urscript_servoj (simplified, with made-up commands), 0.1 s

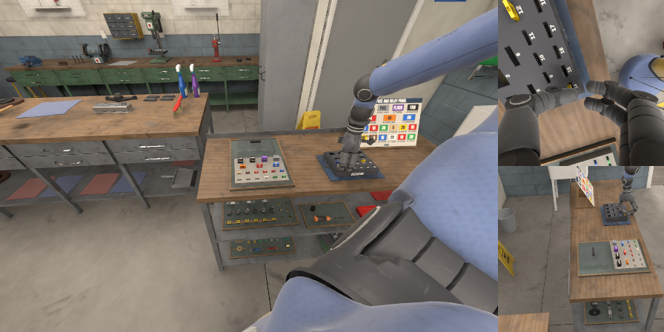R joints 10 125 -46 115 -50 21 -22, 361 -785 69, -7 3 -100, -58 81 7, 10, tips 0 -16 157, 15 17 160, -15 16 160. Torso joints 647. Base. Head -37 40. Camera 120 -60 612, 61 -46 -65, -61 -80 0
servoj([0.1760, 2.1747, -0.7962, 2.0001, -0.8808, 0.3686, -0.3822])
rq_move(239)
set_thumb([0.000, -0.016, 0.157])
set_index([0.015, 0.017, 0.160])
set_middle([-0.015, 0.016, 0.160])
set_torso([0.647])
set_base([0.000, 0.000, 0.0000])
set_head([-0.6502, 0.7003])

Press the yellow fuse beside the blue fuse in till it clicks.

servoj([0.1713, 2.1645, -0.8005, 1.9942, -0.8773, 0.3629, -0.3850])
rq_move(234)
set_thumb([0.000, -0.019, 0.159])
set_index([0.015, 0.017, 0.161])
set_middle([-0.015, 0.016, 0.159])
set_base([0.000, 0.000, -0.0001])
set_head([-0.6477, 0.7006])
